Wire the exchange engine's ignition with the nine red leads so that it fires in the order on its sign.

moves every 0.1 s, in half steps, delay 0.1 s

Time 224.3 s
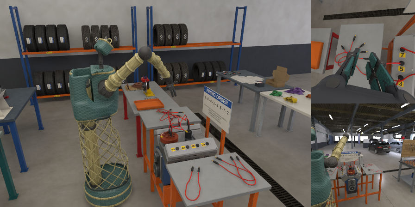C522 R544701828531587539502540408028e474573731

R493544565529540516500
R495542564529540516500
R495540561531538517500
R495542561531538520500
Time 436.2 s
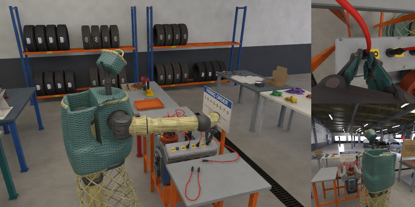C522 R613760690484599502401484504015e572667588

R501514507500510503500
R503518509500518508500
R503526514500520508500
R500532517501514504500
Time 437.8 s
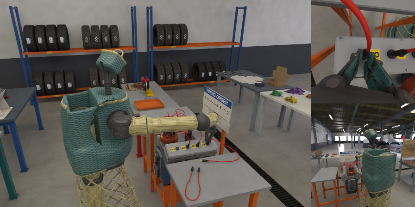C522 R613761691487599500401487501015e572668590

R504530516501526516500
R496528515509490492500
R496516510512482486500
R499506504
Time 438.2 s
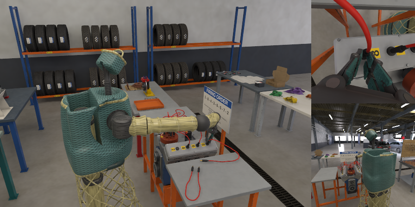C522 R613762691484599500402484506015e572668591

R501500499
R503494497504498499500
R503492497
R503492497
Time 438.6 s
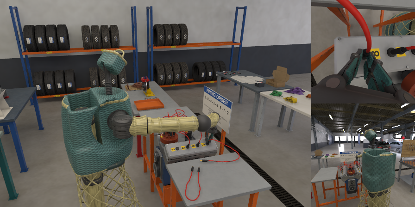C522 R613761691484599502401484504015e572668589

hold
R504492496501500499500
R504492496501500499513
hold
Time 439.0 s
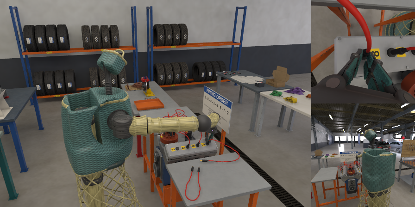C522 R613761691484599503401484504015e572668588

R503494497
R497500503
hold
hold
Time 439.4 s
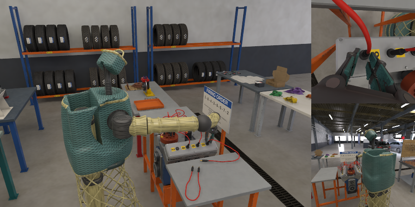C522 R614761691484599503401484504028e572667587

hold
hold
hold
R501490501
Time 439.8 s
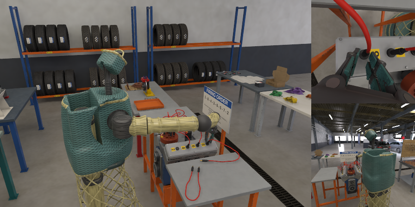C522 R614761691484599503401484504028e572667587

R503476500
R507452499
R511430497
R514408497
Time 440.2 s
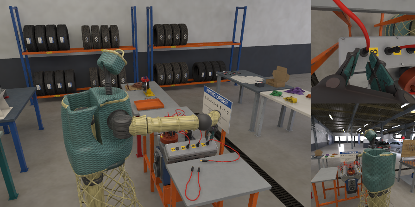C522 R615753691484599503401484504028e573664587

R516394499
R517388497
R518388496
R516392493500498503500
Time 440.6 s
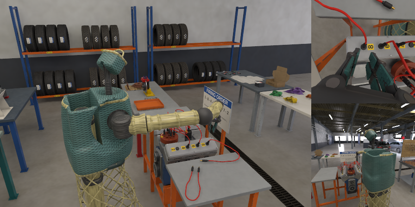C522 R619728690484599503401484504028e572650584

R512396486501494504500
R500412475503486509500
R491430462507478513500
R481450449510470519500
